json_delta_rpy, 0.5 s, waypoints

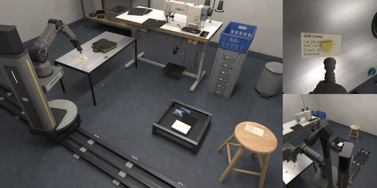R 677 -30 88, 35 -2 -94, 85 -41 32, 40. Base. Camera -1200 -1113 1191, 75 16 -64, 20 -98 0

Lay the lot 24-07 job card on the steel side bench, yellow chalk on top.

{"arm": {"position": {"x": -37.7, "y": 1.6, "z": 41.7}, "rotation": {"roll": -0.5, "pitch": -14.0, "yaw": 0.1}}, "base": {"forward": 0.1, "left": 0.3, "turn_left": 0.0}}
